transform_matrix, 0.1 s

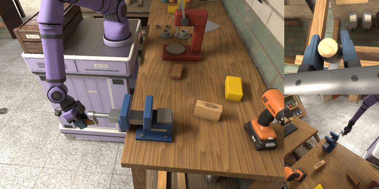R 177 -698 855, 47 -17 -87, 0 98 -19, 30. Camera 526 -1232 1584, -9 71 -69, 99 10 -2
matrix: -0.882 -0.002 0.472 0.177 -0.093 0.981 -0.170 -0.698 -0.463 -0.194 -0.865 0.855; gripper: 0.030

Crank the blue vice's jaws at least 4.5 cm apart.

matrix: -0.884 0.000 0.468 0.176 -0.089 0.982 -0.168 -0.770 -0.459 -0.190 -0.868 0.865; gripper: 0.025
